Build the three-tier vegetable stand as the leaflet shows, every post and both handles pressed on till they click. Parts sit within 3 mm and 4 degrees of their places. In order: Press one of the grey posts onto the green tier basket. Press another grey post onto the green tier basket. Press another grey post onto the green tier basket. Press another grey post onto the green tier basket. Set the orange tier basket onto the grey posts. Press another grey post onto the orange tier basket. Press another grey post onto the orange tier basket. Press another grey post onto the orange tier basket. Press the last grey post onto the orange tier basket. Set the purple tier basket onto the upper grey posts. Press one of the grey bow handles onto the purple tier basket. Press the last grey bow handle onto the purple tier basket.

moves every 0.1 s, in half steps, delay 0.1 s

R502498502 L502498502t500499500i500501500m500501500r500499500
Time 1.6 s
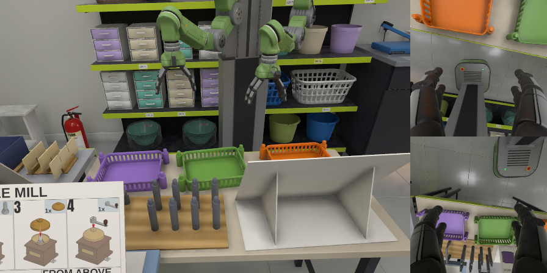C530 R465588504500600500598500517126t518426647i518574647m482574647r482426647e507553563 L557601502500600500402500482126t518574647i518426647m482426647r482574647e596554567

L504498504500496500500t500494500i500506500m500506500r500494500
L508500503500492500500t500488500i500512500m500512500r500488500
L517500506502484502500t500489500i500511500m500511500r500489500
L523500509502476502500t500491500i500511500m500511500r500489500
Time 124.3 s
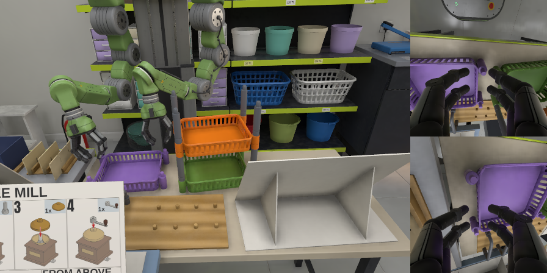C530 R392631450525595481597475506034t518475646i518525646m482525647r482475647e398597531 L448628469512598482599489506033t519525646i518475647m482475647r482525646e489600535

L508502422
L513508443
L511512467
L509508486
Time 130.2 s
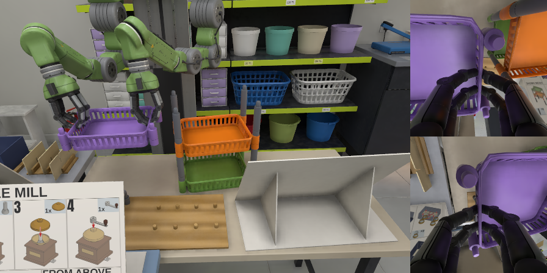C530 R397587430525595481597475506000t518496645i518508646m482509646r482497645e394566508 L452588433510598481599491505000t518504646i518492646m482493646r482506645e478560506

R501444504e499446496 L500444502e499446496
R500446502e499448496 L500446502e500448498
R502452501e499454496 L503454503t500470479i500538473e500454498
R503456503e499458496 L502456501e500458498
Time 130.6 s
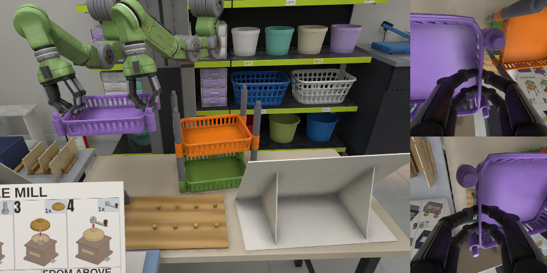C530 R397575430525595481597475506000t518496645i518508646m482509646r482497645e394553508 L452576433511598481599490506000t518504646i518492646m482493646r482506645e478548506

R503456503e500458498 L502456501e500460498
R503456503e499458496 L503456503e500460498
R503460503e499460496 L501460504e500462498
R500460502e499462496 L500462502e500462498
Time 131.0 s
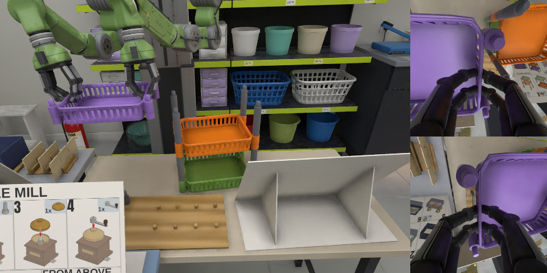C530 R397566430525595481597475506000t518496645i518508646m482509646r482497645e394544508 L452566433511598481599490506000t518504646i518492646m482493646r482506645e478539506

R500458502e499460496 L500460502e500462498
R503460503e500462498 L502460501e500462498
R503460503e500462498 L503462503e500464498
R503460503e500462498 L503462503e500464498
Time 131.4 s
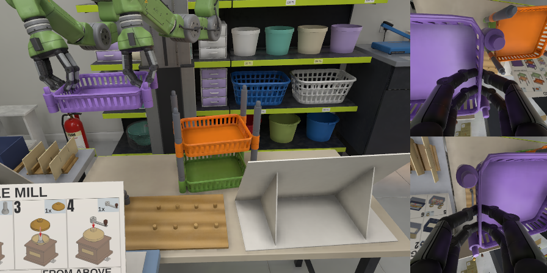C530 R397558430525595481597475506000t518496645i518508646m482509646r482497645e394536508 L452558433511598481599490506000t518504646i518492646m482493646r482506645e478531506

R503460503m500459470r501536473e500462498 L503462503e500462498
R503464503e500464498 L502464501e500464498
R501470504e500470498 L500470502e502470500
R500482502e500480498 L501482504e502480500
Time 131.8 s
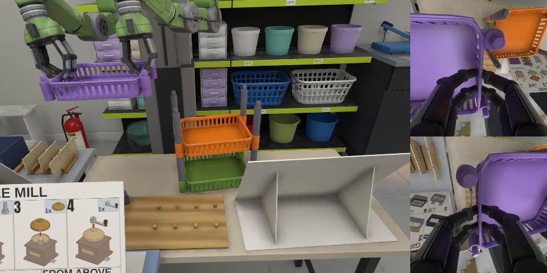C530 R397550430525595481597475506000t518496645i518508646m482509646r482497645e394528508 L452550433511598481599490506000t518504646i518492646m482493646r482506645e478523506

R502492501e500492498 Le500494498
Re500498498 L502498501e500500498
Le499500496
Re500498498 Le500498498
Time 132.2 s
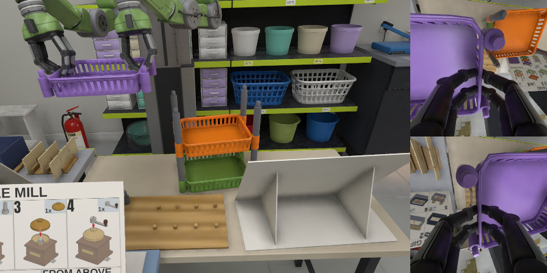C530 R397548430525595481597475506000t518496645i518508646m482509646r482497645e394525508 L452548433511598481599490506000t518504646i518492646m482493646r482506645e478520507

hold
B501499503
B505496514
Lt500469478i500538474r500463473 B512492530
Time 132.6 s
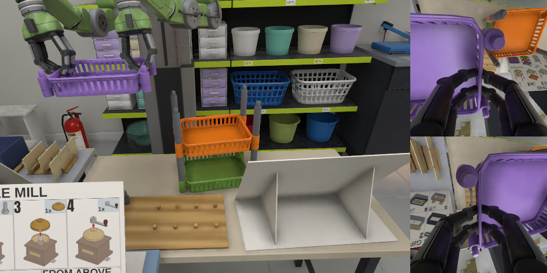C530 R397548430525595481597475506000t518496645i518508646m482509646r482497645e395525508 L452548433511598481599490506000t518504646i518492646m482493646r482506645e478520506

R500500498502502500500 B519488546
R501502494 B524485558
B527484564
B527484563
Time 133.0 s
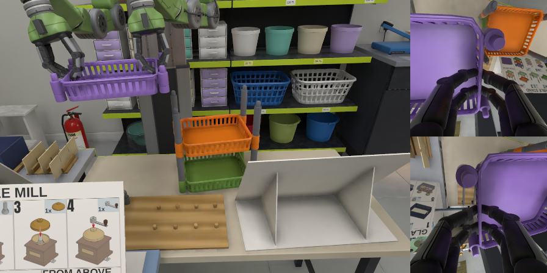C530 R410547417528595485595475518000t518495645i518508646m482509646r482497645e398525493 L465548427513597482598490519000t518504646i518492646m482493646r482506645e481520503

B525486558
B519488547
B513492532
B505497515
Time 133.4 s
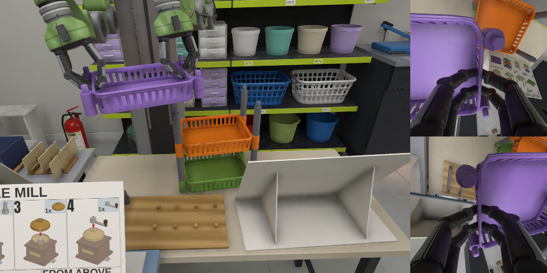C530 R431548399530595490591475534000t518495645i518508646m482509646r482497645e405525475 L483548419516598485593490535000t518504646i518492646m482493646r482506645e486520498

hold
hold
hold
R500500498
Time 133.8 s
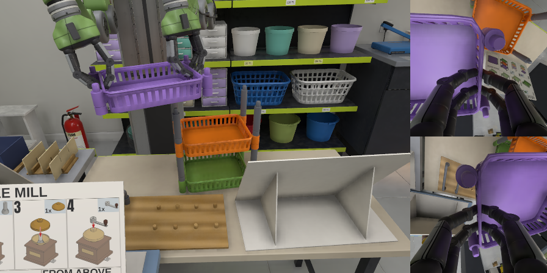C530 R435547400530595491590475537000t518495645i518507646m482509646r482497645e407525472 L486548420517598485592490538000t518504646i518492646m482493646r482506645e487520498

hold
hold
Rt500526483i501459468m501459470r501536474
hold
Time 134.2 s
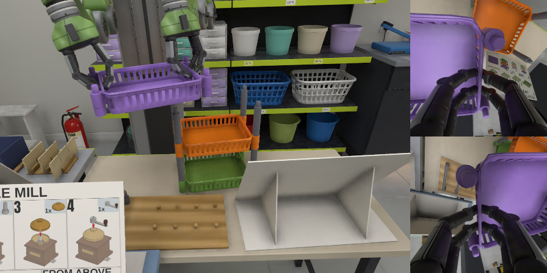C530 R434548398530595491590475537000t518495645i518508646m482509646r482497645e407525472 L486548419517598486592490538000t518504646i518492646m482493646r482506645e487520498

hold
R516500518500504500500 L519502512500502500500
R533506528500506500500 L538508518500506500500
R546510541500510500500 L554512526500508500500
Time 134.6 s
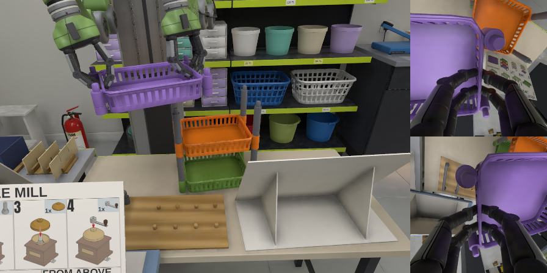C530 R436548400530595490590475536000t518495645i518507646m482509646r482497645e407526473 L487548420516598485592490537000t518504646i518492646m482493646r482506645e487521499

R553512552500512500500 L561514530500510498500
R554514560502512500500 L561514536500512498500
R550514565502514498500 L556514542500512498500
R543514569500512498500 L551514547500510498500
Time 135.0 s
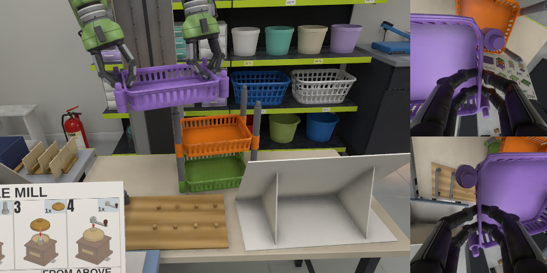C530 R446551410528595488593476529000t518495645i518507646m482509646r482497645e410532480 L499551426515598484595490529000t518504646i518492646m482493646r482506645e492525506

R539514570500510498500 L545514551500508500500t500469477m500538473
R531514575502510500500e491516553 L535516556500508500500e511528547
R522514581502510500500 L526516563500508498500
R516514584502510498500 L519514566500508498500
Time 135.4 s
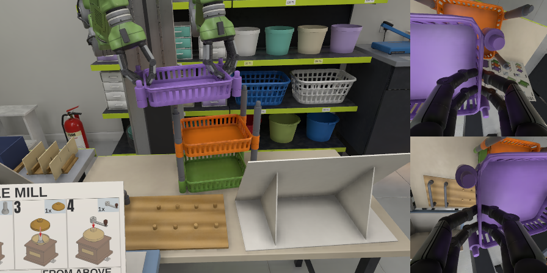C530 R455555425528595485595476521000t518495645i518507646m482509646r482497645e409538492 L509555437513597482597491521000t518504646i518492646m482493646r482506645e496530516

R510514583502510498500e470508561 L514514564502508498500e501520554
R506518563 L509520549502506498500
R502522538502504500500 L505524529502504498500
R500516516 L503516510
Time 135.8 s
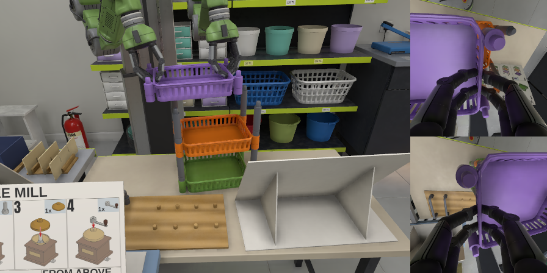C530 R458558442527595483596475515000t518495645i518507646m482509646r482497645e403541504 L512558450513597481598490515000t518504646i518492646m482493646r482505645e496535528

hold
hold
hold
R514500505 L514502505
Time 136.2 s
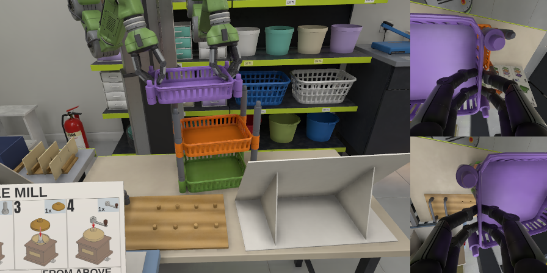C530 R458560443527595484596475513000t518495645i518508646m482509646r482497645e402543505 L513561451513598482599490514000t518504646i518492646m482493646r482505645e496536529

R529504507 L529504507
R535506508 L535506508
R538506506 L538508506
R538504506 L538508506
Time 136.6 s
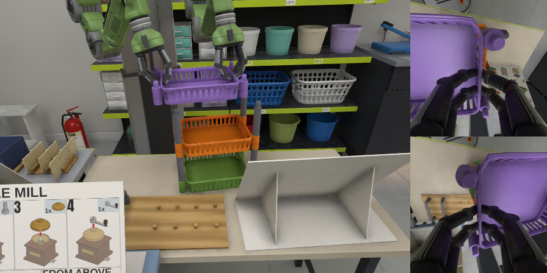C530 R463561444526595484596476513000t518495645i518507646m482509646r482497645e404544503 L518562452512598482599490514000t518504646i518492646m482493646r482505645e497537529

R536506506 L536506506
R533504507 L534504505498500498500
R529504507 L529504507
R518504506 L518504506
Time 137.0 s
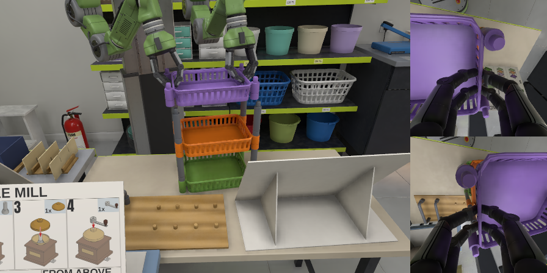C530 R471563445526595484596476513000t518495645i518507646m482509646r482496645e408545500 L526563452512597482599490514000t518504646i518492646m482493646r482506645e498538529

R506502503 L506504503
R500508502 L500510502
R498514502 L498514502
R498516502498500498500 L498516500
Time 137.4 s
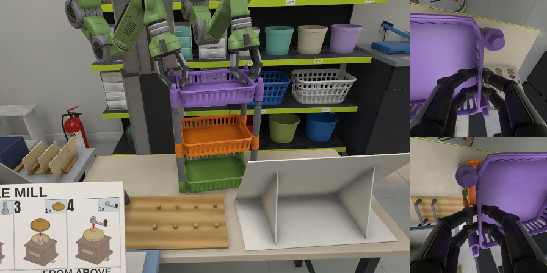C530 R474565445526595484596476513000t518495645i518507646m482509646r482497645e409546499 L529565453513597481599490514000t518504646i518492646m482493646r482506645e498539529

R498514502 L498516500t500468476i500538475r500464474
R498508502 L500508502
L500502504
hold
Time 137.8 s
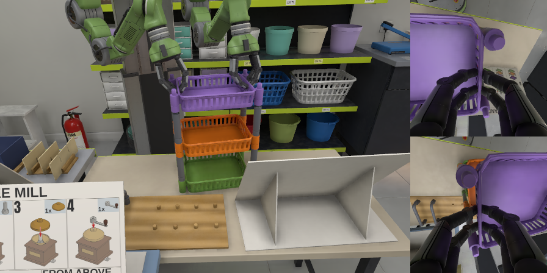C530 R474568445527595483596475514000t518495645i518507646m482509646r482497645e408548500 L529568453513597481599490514000t518504646i518492646m482493646r482506645e498541530

Ri501459468m501459469r501535475
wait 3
R496498502
hold
hold
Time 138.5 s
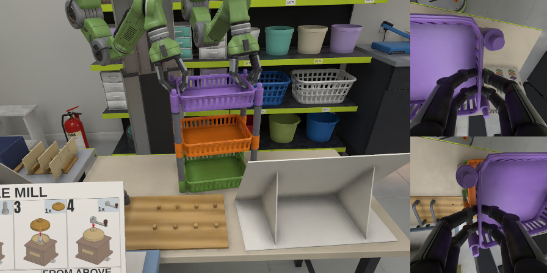C530 R474568445527595483596475514000t518495645i518507646m482509646r482497645e408548500 L529568453513597481599490514000t518504646i518491646m482493646r482505645e498541530

hold
R498504502 L500506502
R498510502t500520488i501467478m501467479r501528483 L500510502500500500500t500475483i500530482m500531481r500472482
R498508500t500507496i500487494m500487494r500510495 L500508502t500491495i500511495m500511495r500489495
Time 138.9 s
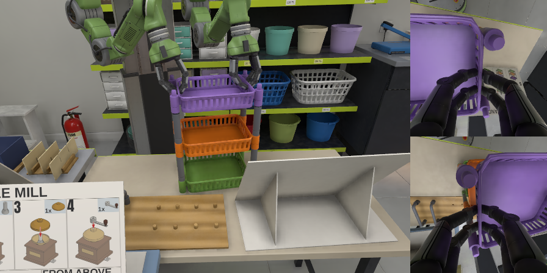C530 R474569445527595483596475514000t518495645i518508646m482509646r482496645e408549500 L529569453513597481599490513000t518504646i518491646m482493646r482506645e498542530

Rt500499500i500501500m500501500r500499500 Lt500501500i500500501m500499500r500501500
Rt500499500 Lt500501500i500499500
Rt500499500i500501500m500501500r500499500 Lt500501500i500499500m500499500r500501500
Rt500498500i500501500m500501500r500498500 Lt500502499i500499499m500499499r500501499
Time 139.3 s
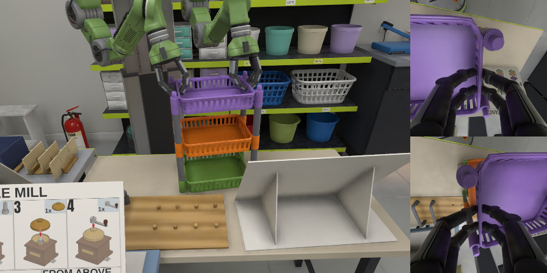C530 R474570445527595483596475514001t518493646i518510647m482512647r482495646e407549500 L529570453512597481599490513001t518506646i518489647m482491646r482508646e498542530

Rt500494500i500504499m500504499r500492500 Lt500507500i500495500m500495500r500505500
Rt500488500i500511499m500511499r500486500 Lt500514500i500488500m500488500r500512500
Rt500485501i500514500m500514500r500483501 Lt500516501i500484500m500483501r500516501
Rm500510501 Li500490500m500489501
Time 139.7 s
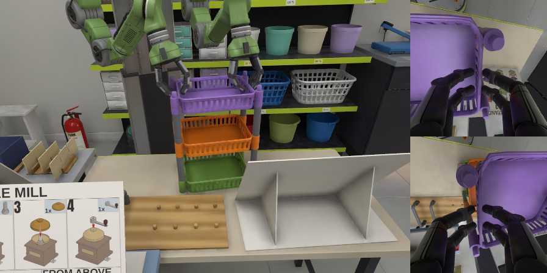C530 R474570445527595483596475513017t518484646i518517646m482518646r482485646e407549500 L529570453513597481599490514019t518517646i518481646m482483646r482515646e498542530

Rt500494500m500504500 Li500496500
Ri500502500r500497500 Lm500499500
Li500501500
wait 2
R498498504 L500496502
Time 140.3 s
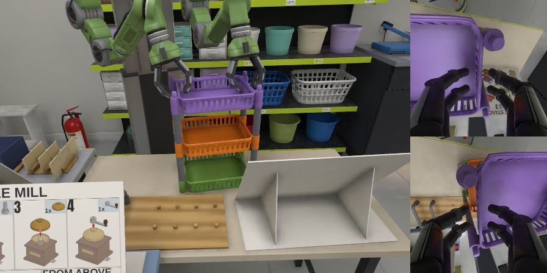C530 R474570445527595483596475513033t518475646i518525647m482525646r482475647e407549500 L529570453513597481599490514034t518525647i518475646m482475647r482525647e498542530

R498492504 L498492504
R493476507 L495476506
R487458509500500502500 L493456509500498502500
R485444511 L493440511
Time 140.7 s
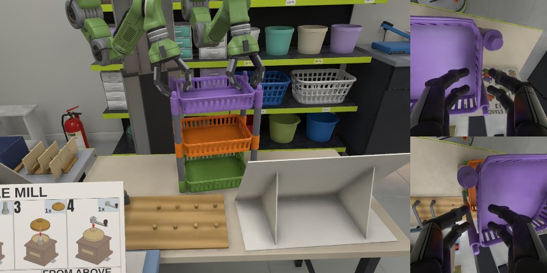C530 R473567445527595483596475513033t518475646i518525647m482525646r482475647e407548500 L528568453512597481599490514033t518525647i518475646m482475647r482525647e498541530

R481438504502502502500 L501438510502498504500
R466450474504502504500e505474494 L538452502501496508500e521466472
R450470443503502506500e507488487 L577470496501492510500e536476457
R443486424503504508500 L600486490501492512500
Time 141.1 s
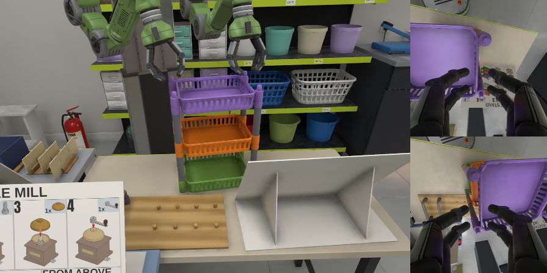C530 R468556444525595484596476513033t518475646i518525647m482525646r482475647e408541499 L531556455509598482599494516033t518525647i518475646m482475647r482525647e500533527

R440494416505504509500 L605498493501492512500
R436498417503502508500 L600504508501492510500
R434498421501502508500 L586512527501492508500
R431502423501504508500 L550542543499492508500
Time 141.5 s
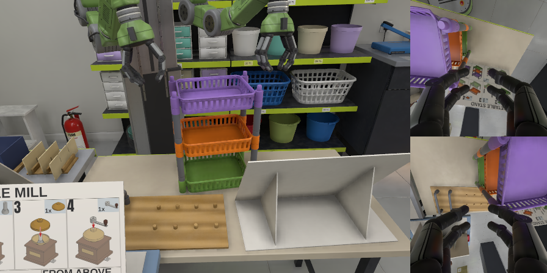C530 R455554426520597487598481510033t518475646i518525647m482525646r482475647e410535491 L553555453501599483598503522033t518525647i518475646m482475647r482525647e511529519

R435512427501504506500 L511574551499492510500e493544533
R446542438501502506500e501498474 L491588551499492510500e478550540
R457572449501502508500 L487592547499492510500
R470588461501504508500 L485594545501492510500
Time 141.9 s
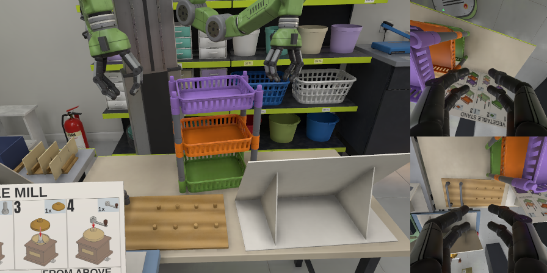C530 R441558411515598489599486508033t518475646i518525647m482525646r482475647e410532483 L559569463494598483596511527033t518525647i518475646m482475647r482525647e512536525

R477596468501504506500 L484594543501492510500
R481600474501504506500 L486594543499494510500
R482602478501504506500 L485592545499494510500
R482602478501504506500 L486582541499494510500
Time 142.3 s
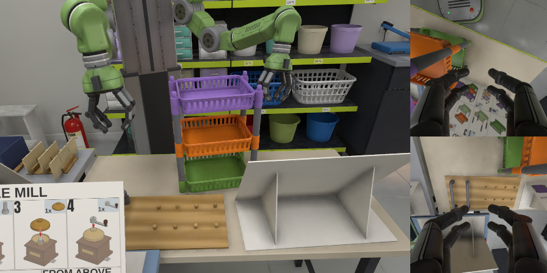C530 R435579403510599492599491505033t518475646i518525647m482525646r482475647e410541479 L555590473487597482593519533033t518525647i518475646m482475647r482525647e506547532

R482600478499502506500 L487568533499494508500
R482600478499502506500 L492546523500496504500
R482600476501504506500 L495526514500498502500
R482600476501504506500 L497510508
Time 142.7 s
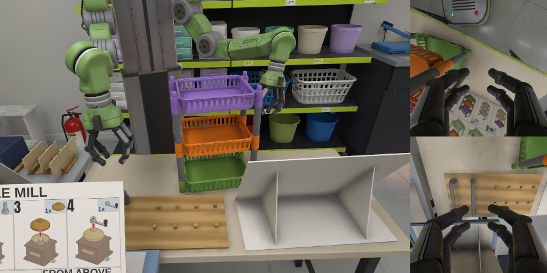C530 R431601398505600494600496503033t518475646i518525647m482525646r482475647e410548476 L553605479481596481590525536033t518525647i518475646m482475647r482525647e502553536

R484592480500502504500
R489572487500502504500
R495550493e503520490 L498500502e500498498
R500526500e500514498 Le502502498
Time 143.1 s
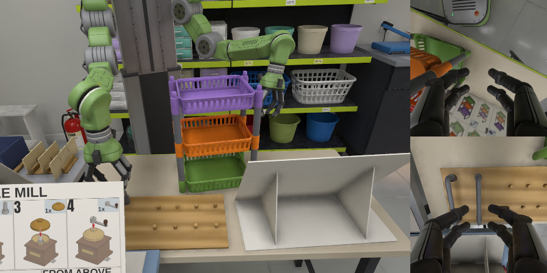C530 R428620393500600497600500500033t518475646i518525647m482525646r482475647e410551470 L553606480481596481590525537033t518525647i518475646m482475647r482525647e502553537

R500508502
L500496502
hold
hold
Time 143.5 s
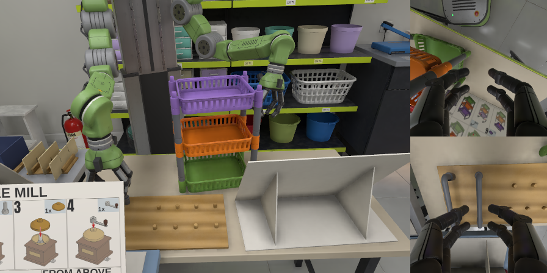C530 R427624393500600496600500500033t518475646i518525647m482525646r482475647e410553470 L552606480481596481590525536033t518525647i518475646m482475647r482525647e501553537

hold
hold
R502500502 L500498500
hold
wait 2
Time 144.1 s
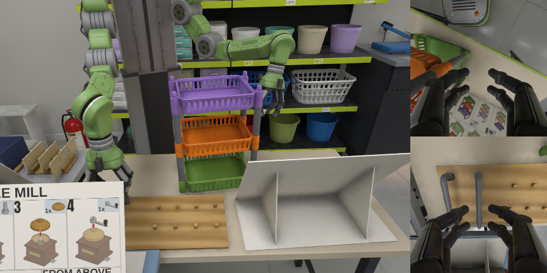C530 R428624393500600496600500500033t518475646i518525647m482525646r482475647e410553470 L553606480481596481590525536033t518525647i518475646m482475647r482525647e502553536

R500518500e501488494 Le500488500
R500538500t500502500i500498500m500498500r500502500
R500544500i500495499m500496500r500505499 L498500502
R500544502t500509497i500485495m500486496r500515495
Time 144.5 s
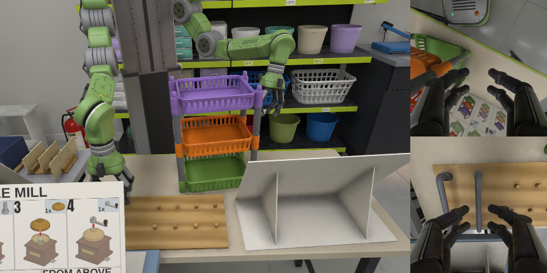C530 R428629393500600496600500500032t518476646i518524647m482524646r482476647e411552469 L553606480481596481590525536033t518525647i518475646m482475647r482525647e502551537

R498536500t500503500i500496500m500497500r500504500
R498530500t500502501i500498501m500498501r500502501
R500518500t500501502i500500502m500500502r500500502
Rt500503501i500497501m500497501r500503501
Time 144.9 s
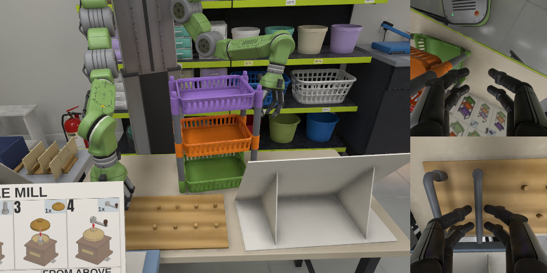C530 R428637392500600496600500500020t518481646i518518646m482518646r482483646e411553467 L552606480481596481590525536033t518525647i518475646m482475647r482525647e501552537

Rt500504500i500496500m500496500r500504500
Rt500505500i500496500m500496500r500504500
R498498502t500505500i500496500m500495500r500505500
Rt500505500i500496500r500499500
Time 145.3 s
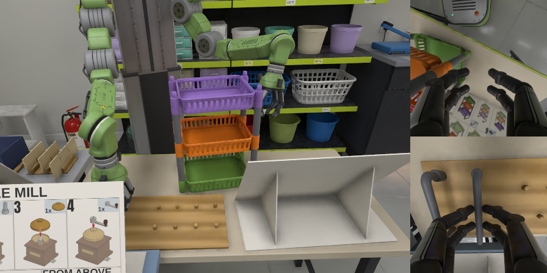C530 R428638392500600496600500500012t518486647i518514646m482514647r482486647e411553467 L552606480481596481590525536033t518525647i518475646m482475647r482525647e501552537

Rt500510495i500485493m500485493r500515493
Rt500521488i500469482m500469482r500531482
Rt500529481i500459471m500460472r500541471
Rt500528483i500461473m500462474r500540473
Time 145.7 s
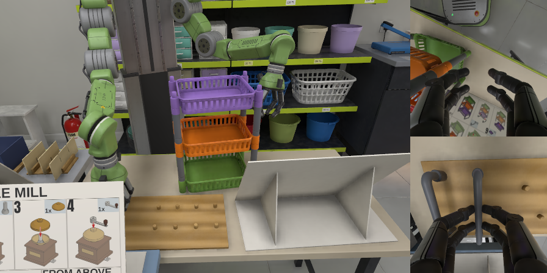C530 R428638392500600496600500500007t518488646i518512646m482512646r482488646e411553467 L552606480481596481590525536033t518525647i518475646m482475647r482525647e501552537

hold
hold
R500476502
R502450502
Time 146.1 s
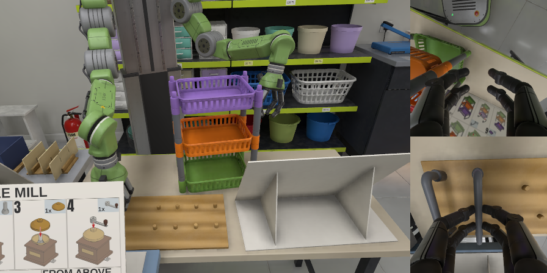C530 R428637392500600496600500500007t518489645i518512646m482512646r482489645e411553467 L553606480481596481590525536033t518525647i518475646m482475647r482525647e501552537

R514430505
R525420509500498500500
R535408510
R539402510502498500500
